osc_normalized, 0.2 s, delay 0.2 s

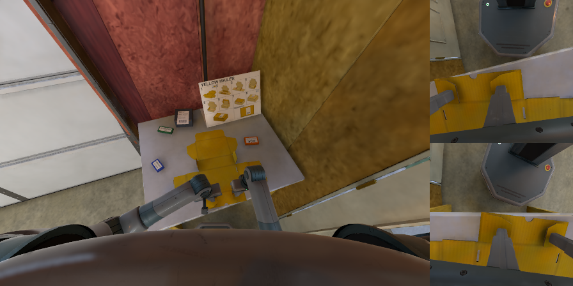R 355 -119 25, -3 16 -99, -20 96 17, 0. L 327 13 25, 3 -17 -99, -20 96 -17, 0. Base. Head 0 57. Camera 122 0 893, 54 0 -84, 0 -100 0

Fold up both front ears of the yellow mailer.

[0.007, -0.020, 0.103, 0.000, 0.000, 0.000, 1.00, -0.004, 0.020, 0.106, 0.000, 0.000, 0.000, 1.00, -0.002, 0.000, 0.000, 0.000, 0.000]
